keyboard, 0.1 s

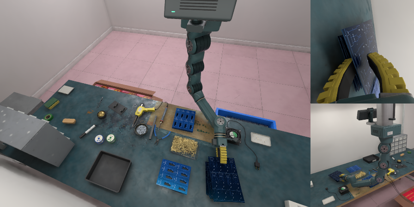R 324 875 242, -9 33 -94, -3 -94 -33, 25. Base. Camera 913, -5 78 62, 100 6 0

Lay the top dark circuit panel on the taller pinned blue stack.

> x1
